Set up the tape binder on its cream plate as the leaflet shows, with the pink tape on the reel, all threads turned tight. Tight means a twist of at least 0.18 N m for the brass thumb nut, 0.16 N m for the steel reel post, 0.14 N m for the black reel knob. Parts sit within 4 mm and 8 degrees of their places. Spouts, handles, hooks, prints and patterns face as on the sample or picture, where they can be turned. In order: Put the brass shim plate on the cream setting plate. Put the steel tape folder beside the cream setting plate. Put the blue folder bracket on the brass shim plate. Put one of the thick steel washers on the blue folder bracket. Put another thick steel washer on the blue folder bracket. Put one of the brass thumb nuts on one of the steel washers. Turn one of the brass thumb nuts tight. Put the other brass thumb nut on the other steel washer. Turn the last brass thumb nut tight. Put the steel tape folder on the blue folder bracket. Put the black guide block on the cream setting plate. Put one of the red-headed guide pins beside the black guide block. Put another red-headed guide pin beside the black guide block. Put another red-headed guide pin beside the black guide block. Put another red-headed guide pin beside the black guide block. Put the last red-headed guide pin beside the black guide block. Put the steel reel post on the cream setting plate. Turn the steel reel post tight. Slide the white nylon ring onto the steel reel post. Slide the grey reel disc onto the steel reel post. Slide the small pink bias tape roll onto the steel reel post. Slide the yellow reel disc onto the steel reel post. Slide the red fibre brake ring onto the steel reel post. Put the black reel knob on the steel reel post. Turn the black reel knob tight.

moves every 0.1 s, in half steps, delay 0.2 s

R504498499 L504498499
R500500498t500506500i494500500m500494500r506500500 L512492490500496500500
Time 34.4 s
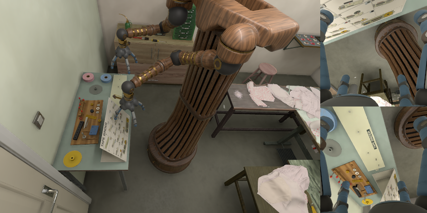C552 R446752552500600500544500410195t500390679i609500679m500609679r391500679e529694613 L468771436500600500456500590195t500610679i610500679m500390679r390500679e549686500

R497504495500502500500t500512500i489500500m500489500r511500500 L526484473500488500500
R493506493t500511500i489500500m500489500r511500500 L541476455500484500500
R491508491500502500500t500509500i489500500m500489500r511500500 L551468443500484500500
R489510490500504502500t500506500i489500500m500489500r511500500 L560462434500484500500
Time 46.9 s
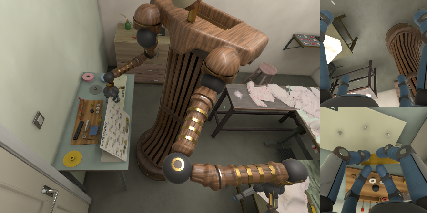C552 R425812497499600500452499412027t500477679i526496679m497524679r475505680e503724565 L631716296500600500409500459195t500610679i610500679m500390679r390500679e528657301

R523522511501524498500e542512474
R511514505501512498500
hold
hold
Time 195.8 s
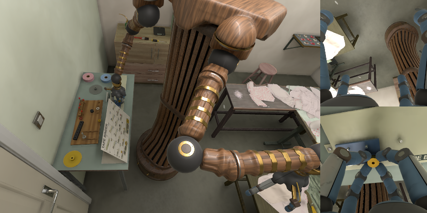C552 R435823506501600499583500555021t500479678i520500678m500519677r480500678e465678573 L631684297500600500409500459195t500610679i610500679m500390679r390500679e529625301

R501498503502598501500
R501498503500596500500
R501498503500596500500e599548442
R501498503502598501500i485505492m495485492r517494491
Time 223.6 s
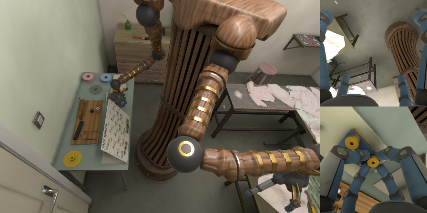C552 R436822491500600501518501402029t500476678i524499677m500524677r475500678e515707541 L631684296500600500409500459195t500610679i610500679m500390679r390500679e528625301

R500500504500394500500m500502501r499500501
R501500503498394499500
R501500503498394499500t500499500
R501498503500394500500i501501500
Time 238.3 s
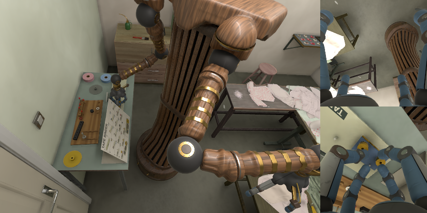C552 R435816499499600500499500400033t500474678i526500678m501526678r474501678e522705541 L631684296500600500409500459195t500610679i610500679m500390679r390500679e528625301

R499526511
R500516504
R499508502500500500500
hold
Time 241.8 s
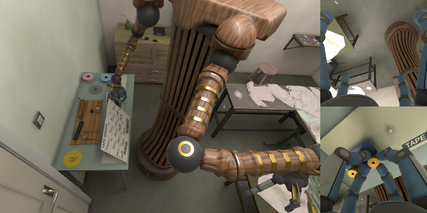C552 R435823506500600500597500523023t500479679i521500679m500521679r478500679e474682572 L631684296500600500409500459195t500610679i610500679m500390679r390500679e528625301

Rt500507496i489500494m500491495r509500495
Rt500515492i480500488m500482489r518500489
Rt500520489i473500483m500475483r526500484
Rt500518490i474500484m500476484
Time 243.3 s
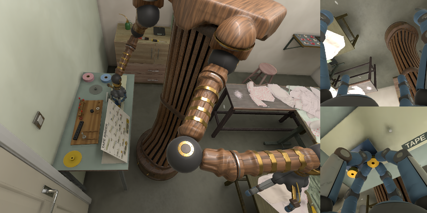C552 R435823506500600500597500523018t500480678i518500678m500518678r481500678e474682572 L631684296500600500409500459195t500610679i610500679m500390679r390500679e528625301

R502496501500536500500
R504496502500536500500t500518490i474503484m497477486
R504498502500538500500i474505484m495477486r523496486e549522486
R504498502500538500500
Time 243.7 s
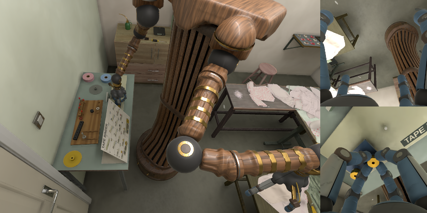C552 R435823506500600500600500505018t500480678i519498679m503518678r481502678e480685571 L631684296500600500409500459195t500610679i610500679m500390679r390500679e528625301

R504496502500538500500i474508484m492477486r523492486
R502496501500538500500
R502498501500538500500i475510484m491478486r524488485
R503496499500538500500i476511485m489478486r524486485
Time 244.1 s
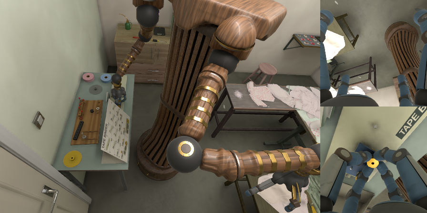C552 R435823506500600500597500478017t500480678i518496678m505517678r481506678e490689568 L631684296500600500409500459195t500610679i610500679m500390679r390500679e528625301

R500496500500538500500i477510485r524484485
R500498500500538500500m487479486r524483484
R500498500500538500500
R500496500500538500500i477510485m486479486r524481484
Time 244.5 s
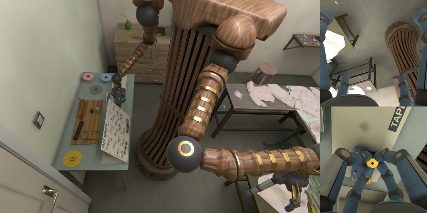C552 R435823506500600500589500455017t500480678i517498678m506517677r481507678e498693564 L631684296500600500409500459195t500610679i610500679m500390679r390500679e528625301

R500498500500538500500
R499498502500536500500t501519489i477511485m487479487r524480484e535518470
R501498503500522500500r524487484
hold
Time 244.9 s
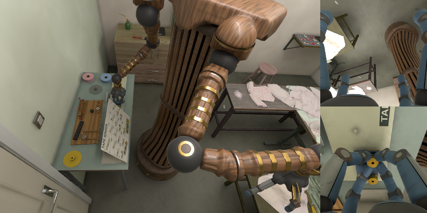C552 R435823506500600500571500429017t500480678i518498678m503517678r481501678e505697559 L631684296500600500409500459195t500610679i610500679m500390679r390500679e528625301

R501498503500504500500t501518489m489478486r524491485
hold
Rt501514492i482504489m496483490r519493489
Rt500505498i494503497m497494497r507497497
Rt500499500i501500500m500501500r499500500
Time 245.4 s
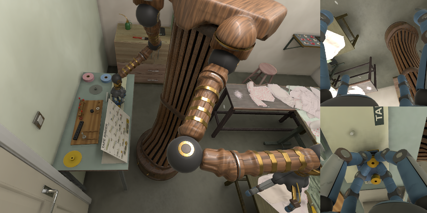C552 R435823506500600500564500423018t500480678i517499678m501517678r480499678e508698557 L631684296500600500409500459195t500610679i610500679m500390679r390500679e528625301

Rt500499500i501501500m499501500
Rt500498500i501501500m499502500r498499500
Rt500498499i502501499m499502499r498499499
Rt500495499i507501499m499506499r495499499
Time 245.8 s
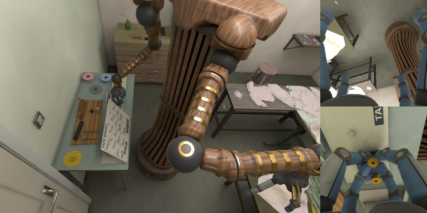C552 R435822506500600500564500423021t500478679i519498679m503519678r478500679e508698557 L631684296500600500409500459195t500610679i610500679m500390679r390500679e528625301

Rt500495500i507501500m499506500r494500500
Rm499506501r496501501
hold
Rm499502501
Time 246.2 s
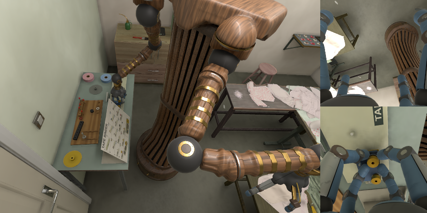C552 R435822506500600500563500423030t500474678i524499678m501524677r474499678e508698557 L631684296500600500409500459195t500610679i610500679m500390679r390500679e528625301

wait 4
R501502503
hold
hold
hold
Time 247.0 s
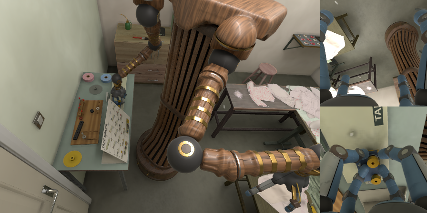C552 R435823506500600500563500423035t500472679i527500678m500527679r472500679e508698557 L631684296500600500409500459195t500610679i610500679m500390679r390500679e528625301

R500476500
R496454503t500497500i504500501m500503500r497500500
R480442515500496500500
R459442525500494500500m500503500
R442454536500494500500
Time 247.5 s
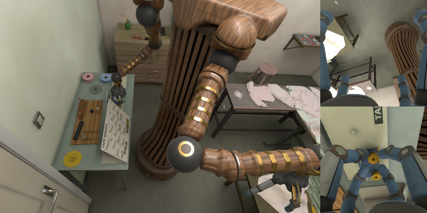C552 R435818506500600500563500423036t500472679i527500678m500528679r472500679e509696558 L631684296500600500409500459195t500610679i610500679m500390679r390500679e528625301

R428468543500494500500
R422476547500494500500
R424482547500494500500
R431490542500494500500e454500502
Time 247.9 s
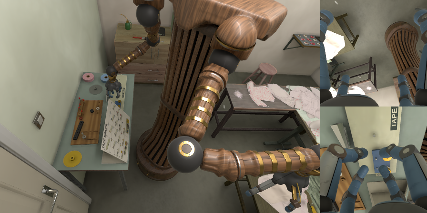C552 R425808512500600500566500425041t500470679i530500679m500530679r470500679e503693563 L631684296500600500409500459195t500610679i610500679m500390679r390500679e528625301

R442496536500494500500e461502499
R460504527499494502500
R476510517501496503500
R489508508
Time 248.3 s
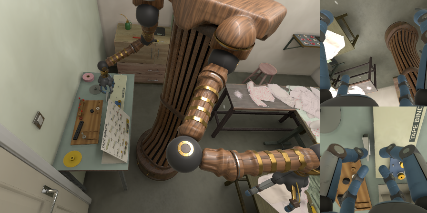C552 R408805521501600500570499428042t500470679i530500679m500531679r469500679e492693564 L631684296500600500409500459195t500610679i610500679m500390679r390500679e528625301

hold
R502500501500498500500
hold
hold
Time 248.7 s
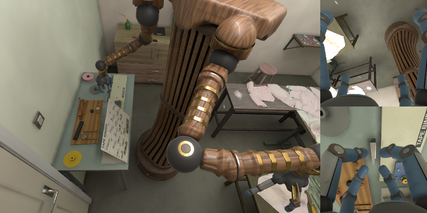C552 R403806524500600500572500430042t500469679i530500679m500531679r469500679e490693564 L631684296500600500409500459195t500610679i610500679m500390679r390500679e528625301

R500518500
R500538500
R500552500
R499558502501498503500
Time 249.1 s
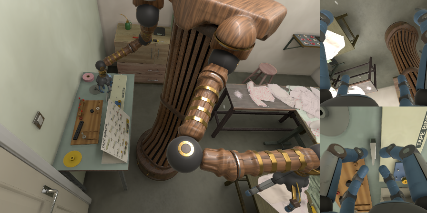C552 R403808524500600500572500431042t500469679i530500679m500531679r469500679e489693563 L631684296500600500409500459195t500610679i610500679m500390679r390500679e528625301

R500552500
R502538501
R503524504500500500500
R502514501
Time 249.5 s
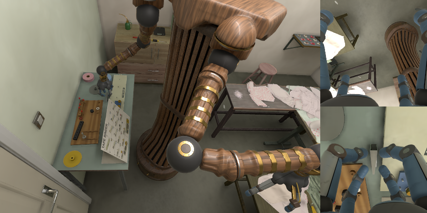C552 R403820524500600500573500432042t500469679i530500679m500531679r469500679e486697559 L631684296500600500409500459195t500610679i610500679m500390679r390500679e528625301

R502506501
hold
hold
Rt500505500i494500500m500495500r505500500
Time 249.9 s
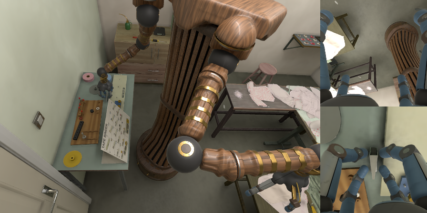C552 R403824524500600500573500432042t500469679i530500679m500531679r469500679e485698557 L631684296500600500409500459195t500610679i610500679m500390679r390500679e528625301

hold
Rt500505500i494500500m500495500r505500500
Rt500505500i494500499m500495500r506500500
Rt500505500i494500500m500495500r506500500
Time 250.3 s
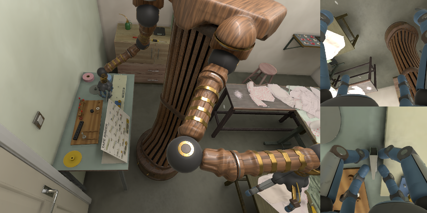C552 R403824524500600500573500432034t500474679i526500679m500527679r473500679e485698557 L631684296500600500409500459195t500610679i610500679m500390679r390500679e528625301

Rt500505500i494500500m500495500r506500500
Rt500500499i500500499m500494500r506500500
Rm500495500r506500500
Rm500494500r501500499
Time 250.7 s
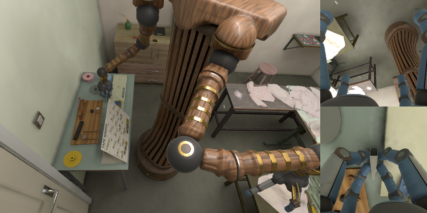C552 R403824524500600500573500432024t500478679i522501680m500522679r479500680e485698557 L631684296500600500409500459195t500610679i610500679m500390679r390500679e528625301

Rt500508497i487499495m499492495r510501494
R501500503t500515494i478500490m499482489r519501488
Rt500520490i471500484m499475483r527502483
Ri475497485
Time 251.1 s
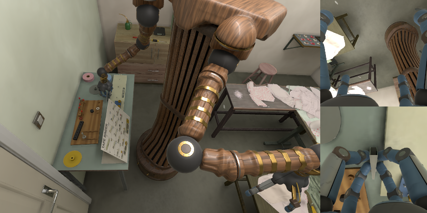C552 R403824524500600500573500432020t500479678i520501678m501518679r482498679e485698557 L631684296500600500409500459195t500610679i610500679m500390679r390500679e528625301

Ri478493487m496478486r522505486
Rt500514492i479491487r520508487
Ri479490487m495479486
Rr520509488
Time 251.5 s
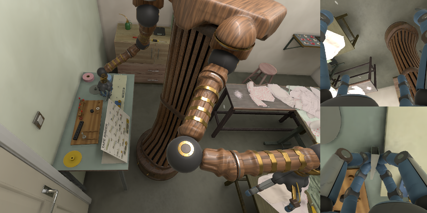C552 R403824524500600500573500432013t500483677i516505677m503515677r486495676e485698557 L631684296500600500409500459195t500610679i610500679m500390679r390500679e528625301

hold
Ri478489486r520511487
R502498501
Rt500515491i478487486m494479486r520512487
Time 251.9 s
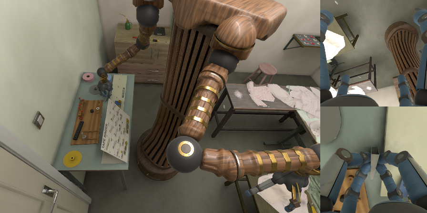C552 R403824524500600500573500432013t500483677i516505677m503515677r486495677e485698557 L631684296500600500409500459195t500610679i610500679m500390679r390500679e528625301

hold
R502498501i478486486m493479486r519513487
hold
R502496501i478485486r519515487
R502482501
R503468499
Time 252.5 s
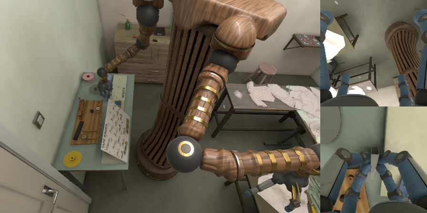C552 R403824524500600500573500432013t500483677i516505677m503515677r486496677e485698557 L631684296500600500409500459195t500610679i610500679m500390679r390500679e528625301

R514460489502498501500i478484486m492479487r519516488
R530458475502496501500
R546462460502494501500i478483485m491479486
R557470452
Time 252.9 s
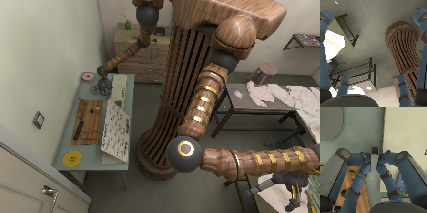C552 R404818523499600501573501432013t500483677i516505677m503515677r486496677e487696560 L631684296500600500409500459195t500610679i610500679m500390679r390500679e528625301

R562480446500496500500e535502497
R562486446503494499500e531504495
R555492451503494499500
R545498462501494498500t500516490m490479486r519516487
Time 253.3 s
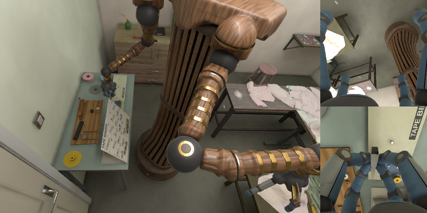C552 R416812512498600502576503435013t500482677i516505677m503515677r486496677e495695562 L631684296500600500409500459195t500610679i610500679m500390679r390500679e528625301

R532506475501496498500
R518512486500496500500
R509510495
hold
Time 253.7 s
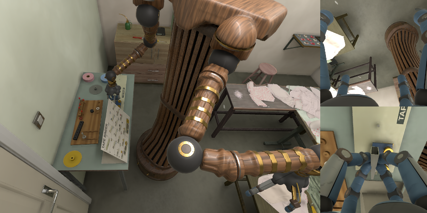C552 R426811503498600504578504438013t500483677i516505677m503515677r486496677e499696561 L631684296500600500409500459195t500610679i610500679m500390679r390500679e528625301

Ri478482486m489480487
hold
hold
hold
hold
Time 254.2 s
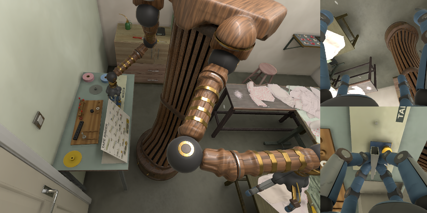C552 R427813503498600504579504439013t500483677i516505677m502516677r486496677e499696560 L631684296500600500409500459195t500610679i610500679m500390679r390500679e528625301

hold
Rm488480487
R501500503
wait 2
R500500500
R499504497498502499500t500517489i479482486m487480487
R497506496496502498500
R498508499
R500508500
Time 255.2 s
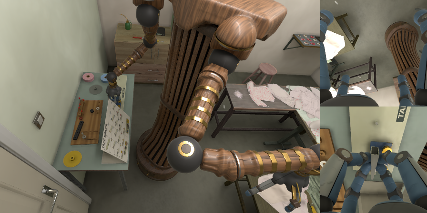C552 R426813502499600504579503438013t500483677i516505677m502516677r486496677e499696560 L631684296500600500409500459195t500610679i610500679m500390679r390500679e528625301

R502508501
R502508501
R502508501
R502508501
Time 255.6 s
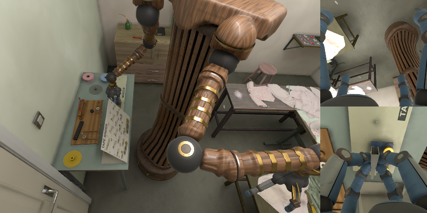C552 R426815502499600503578502438013t500483677i516505677m502516677r486496677e498697559 L631684296500600500409500459195t500610679i610500679m500390679r390500679e528625301

R501508503
R500506504
hold
R501500503
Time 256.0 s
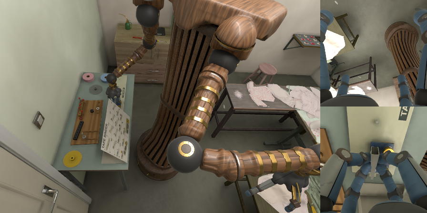C552 R426817502499600502579502438013t500483677i516505677m502516677r486496677e498698558 L631684296500600500409500459195t500610679i610500679m500390679r390500679e528625301

hold
hold
Rt500510494i488490493m495489493r511508493
R501496503t500501500i499499500m499499500r501501500
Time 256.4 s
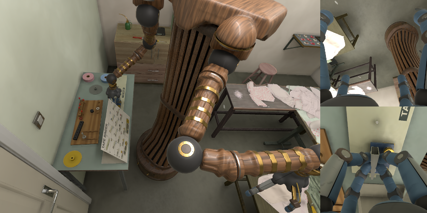C552 R426818502499600502579502438013t500483677i516505677m502516677r486496677e498698558 L631684296500600500409500459195t500610679i610500679m500390679r390500679e528625301

Rt500499500i501500500m500501500r499500500
R501496503t500498500i501499500m499501500r498500500
R499496502t500498499i502498499m499501499r498501499
R499492502t500498499i502498499m499502499r498501499
R502476501t500493500i508497500m498508500r490503500
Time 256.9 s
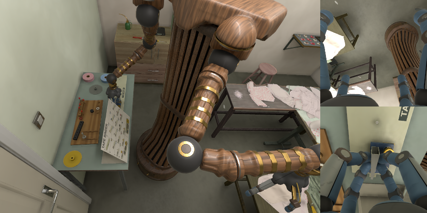C552 R426817502499600502579502438017t500481678i518506678m503518678r484495677e498698559 L631684296500600500409500459195t500610679i610500679m500390679r390500679e528625301

R501462503t500491501i510495501m498511501r488504501
R502472501t500493502m498508502r491503502e521504494
R502492501t500498501i504497501e533520474
Rt500501501i501499501e534524467
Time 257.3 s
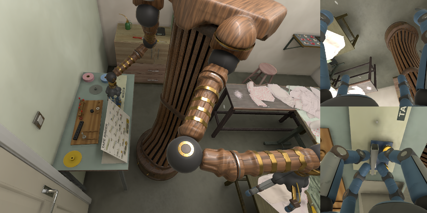C552 R426812502499600503579502438030t500474677i524503677m501524677r477498677e498696560 L631684296500600500409500459195t500610679i610500679m500390679r390500679e528625301

Re529522467
Re530520466
Re528520465
Rr500501500e528520465
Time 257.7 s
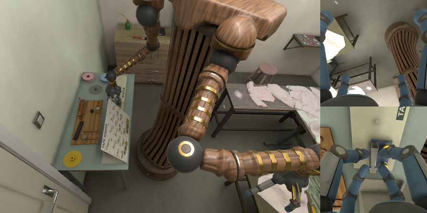C552 R426811502499600502579502438036t500472679i528500679m500528679r472499678e506700554 L631684296500600500409500459195t500610679i610500679m500390679r390500679e528625301

Re526518464
Re525518463
Re523518462
Rt500498500i501500500m500501500r499500500e520518463
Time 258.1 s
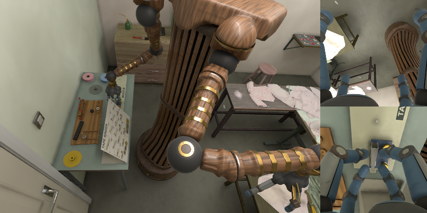C552 R426811502499600502579502438036t500473679i528500679m500528679r472500678e512704547 L631684296500600500409500459195t500610679i610500679m500390679r390500679e528625301

R484480492500508500500t500493500i506500500m500506500r493500500
R462452482500520500500t500489500i510500500m500511500r489500500e489524459
R439452470500534500500e471536435
R421472462500544500500m500506500
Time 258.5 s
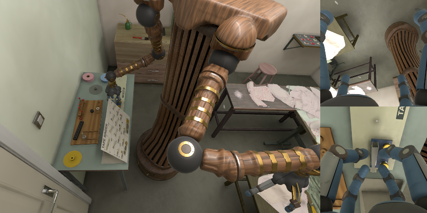C552 R425810501499600502577502436040t500470679i530500679m500529679r471500678e516708540 L631684296500600500409500459195t500610679i610500679m500390679r390500679e528625301

R413488455500550500500
R412496453500550500500
R413500451500550500500
R417500446500550500500
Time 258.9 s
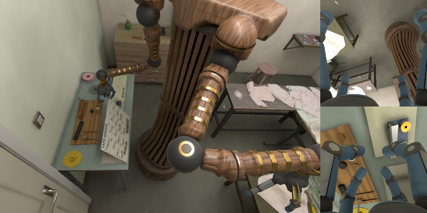C552 R409803493500600502553502415057t500461679i538500679m500538679r461500678e507717522 L631684296500600500409500459195t500610679i610500679m500390679r390500679e528625301

R422500440502550501500
R427502436501550503500
R432502429501550503500
R436500425501550503500
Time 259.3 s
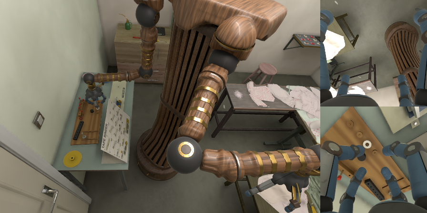C552 R390803480501600501518501402058t500461679i538500679m500539679r461500679e492722498 L631684296500600500409500459195t500610679i610500679m500390679r390500679e529625301

R444500419501550503500
R450502416499550502500
R453502413499550502500
R458504413499548502500
